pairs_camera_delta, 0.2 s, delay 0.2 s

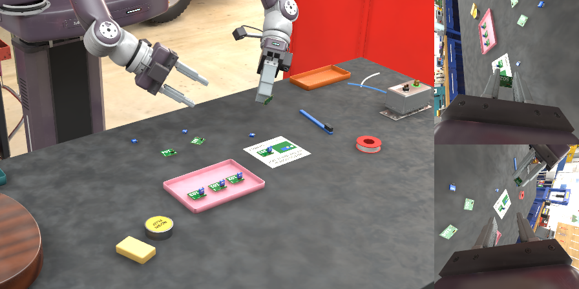R -46 -113 1457, 83 46 30, 53 -82 -20, 44. L 105 -113 1558, -21 91 -36, -9 35 93, 29. Camera 1585, 2 -88 -48

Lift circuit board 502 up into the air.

R: position x=+30 y=-6 z=+44 rotation rx=+0.1 ry=-3.2 rz=-2.2 | L: position x=-94 y=-18 z=-4 rotation rx=-14.4 ry=+39.6 rz=-13.9 grip=-29
